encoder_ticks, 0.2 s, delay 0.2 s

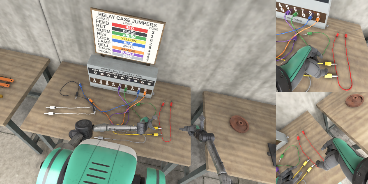R joints 32 101 -39 110 98 -43 83, 471 -393 1019, 23 70 -67, 58 -66 -48, 27, tips 15 18 124, 15 76 125, 6 43 74, -10 40 66, -21 39 59. L joints 65 3 -83 85 26 -73 131, 494 -196 915, 12 -64 -76, -84 -48 27, 27, tips 15 -17 124, 15 -76 125, 6 -44 74, -10 -40 67, -22 -40 59. Torso joints 298. Base. Camera -86 -78 2055, 60 2 -80, 18 -98 11
2416,3192,1607,3301,3164,1557,2990,27,15,18,124,15,76,125,6,43,74,-10,40,66,-21,39,59,2793,2077,1109,3012,2343,1214,3540,27,15,-17,124,15,-76,125,6,-44,74,-10,-40,67,-22,-40,59,298,0,0,2048

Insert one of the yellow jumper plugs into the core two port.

2417,3193,1607,3302,3166,1557,2990,27,15,18,124,15,76,125,6,43,74,-10,40,66,-21,39,59,2833,2084,1046,3028,2280,1310,3471,27,15,-18,124,15,-75,125,6,-44,74,-10,-40,67,-21,-40,59,297,0,0,2048
